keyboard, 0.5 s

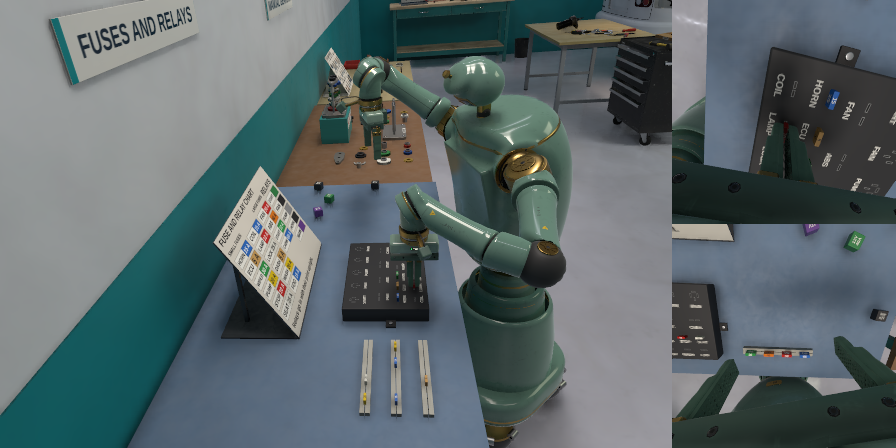R 69 507 1379, 0 100 0, -17 0 99, 110. L 134 704 970, 0 100 1, -100 0 10, 4. Base. Camera 765, -4 48 88, 100 8 0

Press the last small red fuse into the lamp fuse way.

L> a1 f8 x4
